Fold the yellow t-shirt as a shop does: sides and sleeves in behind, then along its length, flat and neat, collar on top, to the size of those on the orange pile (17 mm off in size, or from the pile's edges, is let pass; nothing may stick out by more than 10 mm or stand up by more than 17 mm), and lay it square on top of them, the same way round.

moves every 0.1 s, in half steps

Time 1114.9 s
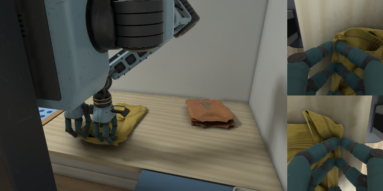C523 R468608404501600503472503404000t519499631i519514631m481507633r481493633e529510416 L442608412501600503528496596000t519507631i519492633m481497632r481506632e379533448

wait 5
L499500499
hold
hold
hold
hold
R500500497 L500500497
R499502493 L499500493
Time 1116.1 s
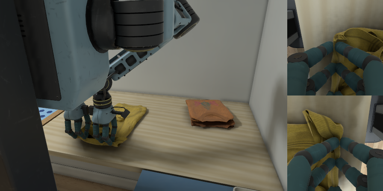C523 R468609404501600503472503404000t519499631i519514631m481507633r481493633e529510416 L442609412501600503528496596000t519507631i519492633m481497632r481506632e379533448

R497502489497500500500e494498503 L497502489499500501500
R496502484 L496502484496500501500
R495502483497500500500 L496504482
R493504479496500501500 L495504480496500501500
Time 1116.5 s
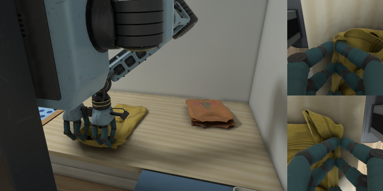C523 R467609402501600502472502404000t519499631i519514631m481507633r481493633e528511416 L441609409501600502528498596000t519507631i519492633m481497632r481506632e379534448

R493506476496500501500 L495504477496500501500
R493506473494500503500 L493504476494500503500
R493506473493500501500 L492506472493500501500
R490506470493500501500 L492506469493500501500
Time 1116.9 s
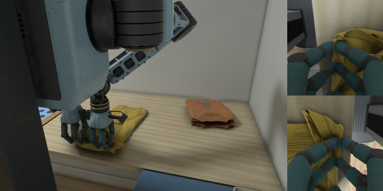C523 R466610397500600498472498404000t519499631i519514631m481507633r481493633e527513417 L440610405499600498528502596000t519507631i519492633m481497632r481506632e379536447

R490506467491500503500 L490508467493500501500
R489508463491500503500 L490508465491500503500
R490508462489500503500 L490508462489500503500
R489508460487500504500e494516500 L491508459486500503500
